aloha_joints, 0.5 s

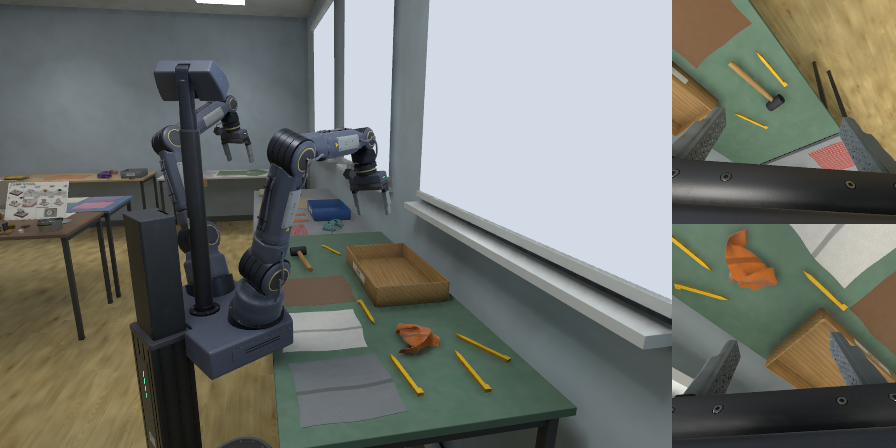R joints -7 3 6 89 -28 83 -1, 425 -269 411, 19 -9 -98, -23 96 -14, 87. L joints 16 -4 7 65 -21 99 -1, 363 420 530, 26 8 -96, -30 95 0, 110. Torso joints 594. Base. Camera -511 -1096 688, 66 71 -25, 73 -68 0
[0.283, -0.078, 0.127, 1.131, -0.362, 1.725, -0.023, 1.00, -0.121, 0.046, 0.100, 1.547, -0.480, 1.453, -0.024, 0.79, 0.594, 0.000, 0.000, 0.000]

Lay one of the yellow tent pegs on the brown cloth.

[0.283, -0.079, 0.127, 1.131, -0.363, 1.725, -0.023, 1.00, 0.046, 0.169, -0.006, 1.548, -0.491, 1.255, -0.514, 0.66, 0.594, 0.000, 0.000, 0.000]
